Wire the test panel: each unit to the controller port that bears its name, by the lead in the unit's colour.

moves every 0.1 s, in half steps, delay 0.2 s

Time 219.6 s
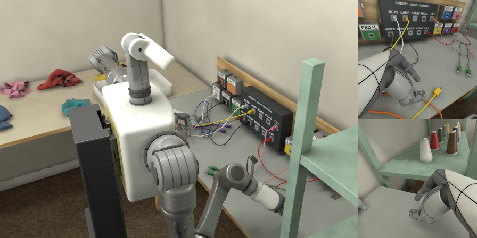C531 R582748509559571539556500417012t515531634i517571635m507547580r489543571e494755448 L494762646518577438404500473013t515470634i517429635m507453580r489457571e406661649

L488506466500470500500
L494508467500466500500
L498512468502464500500
L503516469502464500500
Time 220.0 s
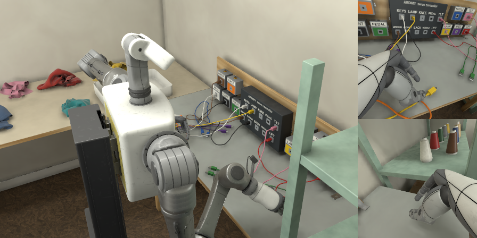C531 R582748509559571539556500417012t515531634i517571635m507547580r489543571e494755448 L492764640530576443412500453013t515470634i517429635m507453580r489457571e393667641

L507520470500466500500
L510526474500472500500
L512532476502482500500
L511530482502490500500
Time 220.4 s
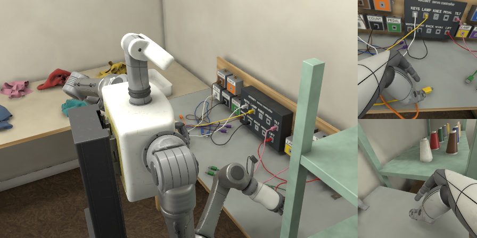C531 R582748509559571539556500417012t515531634i517571635m507547580r489543571e494755449 L494768634543577452426499433013t515470634i517429635m507453580r489457571e379688625

L506526489
L503516493
hold
hold
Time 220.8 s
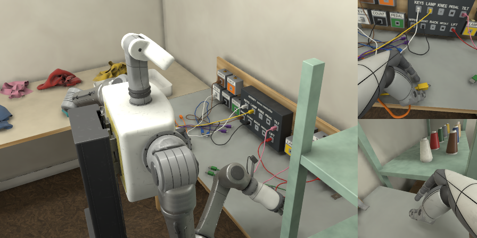C531 R582748509559571539556500417012t515531634i517571635m507547580r489543571e494755449 L496774632545577454429500430013t515470634i517429635m507453580r489457571e379697619

hold
Lt500499500i500502500
Lt501496500i500504500
Li500504500
Li500504500
Lt500497500i500505500
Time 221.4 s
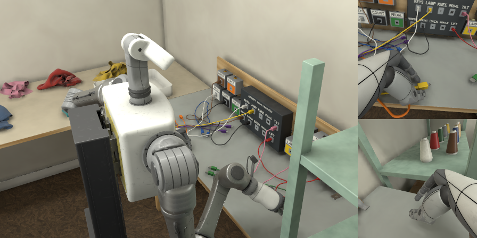C531 R582748509559571539556500417012t515531634i517571635m507547580r489543571e494755449 L496774632545577454429500430008t516467634i517432635m507453580r489457571e379697619

Li500505500
Lt501497500i501505500
Lt500499501i500501500
Lt501490497i502511496m500500499r500500499
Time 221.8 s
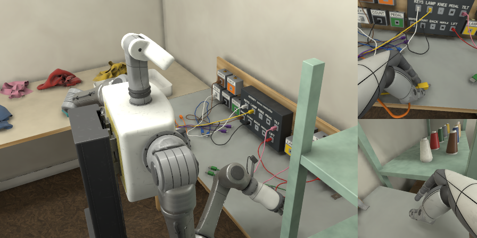C531 R582748509559571539556500417012t515531634i517571635m507547580r489543571e494755449 L496774632545577454429500430004t516465634i517437636m507453580r489457571e379697619

Lt503475490i505525488m500500496r500500497
Lt504463482i507535480
Lt504464483m500500497r500500497
L498490500t504464483i507535481m500500497r500500497
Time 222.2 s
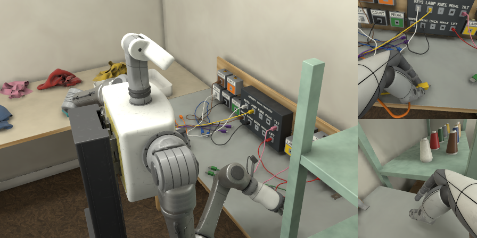C531 R582748509559571539556500417012t515531634i517571635m507547580r489543571e494755449 L496774632545577454429500430001t516463634i517439635m507453577r489457569e379697619

L497472505t504464483m500500497r500500497
L503450504500496500500t504464482m500500497r500499497
L521430494500488500500t504464482m500500497r500499497
L544418482500482500500t504464482m500500497r500499497
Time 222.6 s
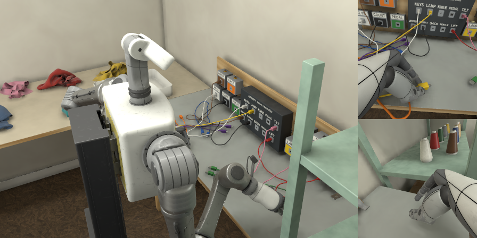C531 R582748509559571539556500417012t515531634i517571635m507547580r489543571e494755449 L496769633545577455429500429000t516463634i518439635m507452574r489456565e378694620

L560420469500476500500t504465483i507535480m500500497r500499497e510556474
L572430459500472500500t504465483m500500497e532586472
L581438455502470500500t504465483m500499497r500499498e558608473
L585446452502470500500t504465483r500498499e586618479
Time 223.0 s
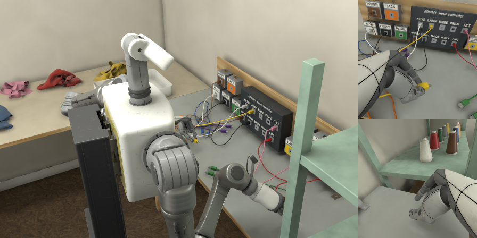C531 R582748509559571539556500417012t515531634i517571635m507547580r489543571e494755449 L508753628552577463442499418000t517462634i518439635m507452570r489455561e380705615

L589456450500468500500t504465483e615622482
L592462447500468500500t504465483
L594470447500468502500t504465483
L594478447500468502500t504465483
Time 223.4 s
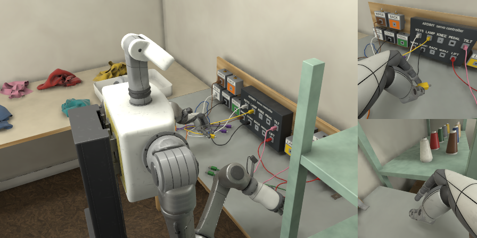C531 R582748509559571539556500417012t515531634i517571635m507547580r489543571e494755449 L527743618559577477463500407001t517462634i517439635m507451568r489453560e403730610

L596484446500466502500t504465483
L598490448500466502500t504465483e675556445
L601498450500464502500t504465483e666536442
L601506454500464502500t504465483e657520434
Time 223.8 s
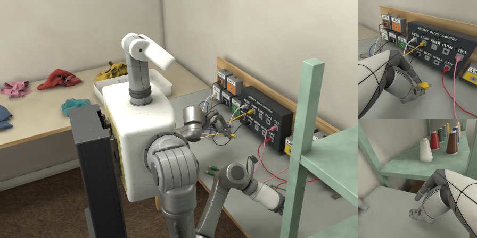C531 R582748509559571539556500417012t515531634i517571635m507547580r489543571e494755449 L549739608563577492488500401001t517462634i517439635m507451568r489453560e441748599

L602512456500462502500t504465483e644508430
L599518460502462502500t504465483e632496432
L598524467502462502500t504465483e619486436
L595532473500464500500t504465483e609476440
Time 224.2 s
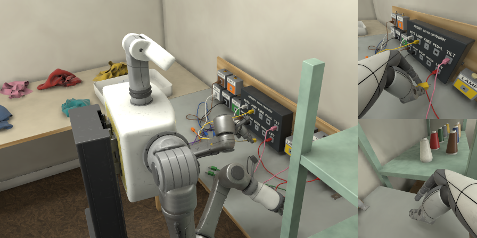C531 R582748509559571539556500417012t515531634i517571635m507547580r489543571e493755449 L571742600562578510516500401001t517462634i517439635m507451568r489453560e472750585

L592540482498462500500t504465483e604468445
L586548491498466500500t504465483
L576550503500474500500t504465483
L561548510500484500500t504465483
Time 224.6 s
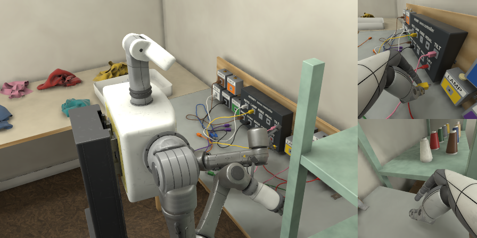C531 R582748509559571539556500417012t515531634i517571635m507547580r489543571e493755449 L591751597556579526542500409001t517462634i517439635m507451568r489453560e494744573

L541540513t504465483
L522528512t504465483
L508512509t504465483
Lt504465483
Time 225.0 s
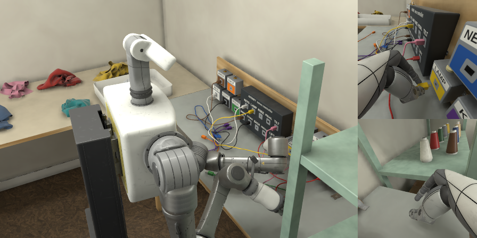C531 R582748509559571539556500417012t515531634i517571635m507547580r489543571e493755449 L601759599553579531549501413001t517462634i517439635m507451568r489453560e503739570

Lt504465483
Lt504465483
Lt504465483
Lt504465482
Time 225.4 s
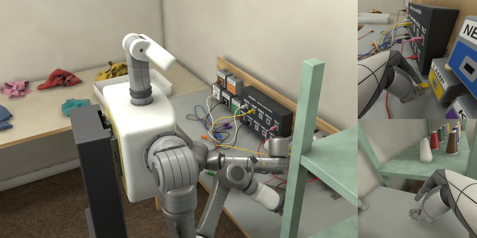C531 R582748509559571539556500417012t515531634i517571635m507547580r489543571e493755449 L602760599554579530549500413001t517462634i517439635m507451568r489453560e503739571

Lt504465482
L498500502t504465483
Lt504465483
L498498500t504465483
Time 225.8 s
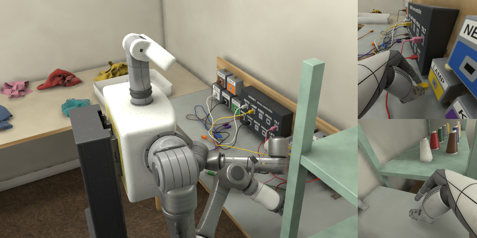C531 R582748509559571539556500417012t515531634i517571635m507547580r489543571e493755449 L602760599554579530549500413001t517462633i517439635m507451568r489453560e503739571

Lt504465483
Lt504465483
Lt504465483
Lt504465483
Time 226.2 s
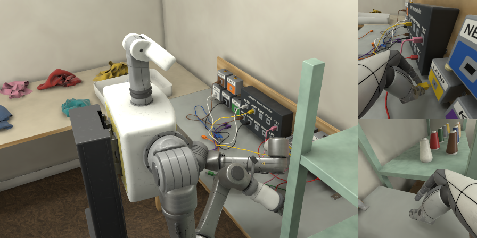C531 R582748509559571539556500417012t515531634i517571635m507547580r489543571e493755449 L602760600554579530549500413001t517462633i517439635m507451568r489453560e503739571

Lt504465483
Lt504465483
Lt504465483
Lt504465483
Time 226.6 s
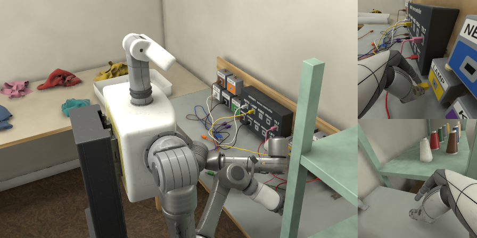C531 R582748509559571539556500417012t515531634i517571635m507547580r489543571e493755449 L602760599554579530549500413001t517462633i517439635m507451568r489453560e503739571

Lt504465483
Lt504465483
Lt504465483
Lt504465483
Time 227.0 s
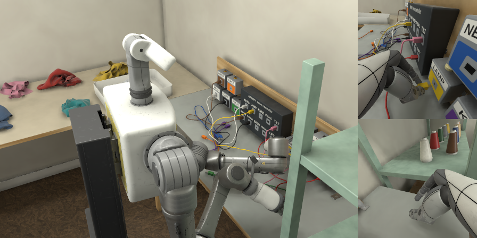C531 R582748509559571539556500417012t515531634i517571635m507547580r489543571e493755449 L602760599554579530549500413001t517462633i517439635m507451568r489453560e503739571

Lt504465483
Lt504465483
Lt504465483
L498498500500498500500t504465483
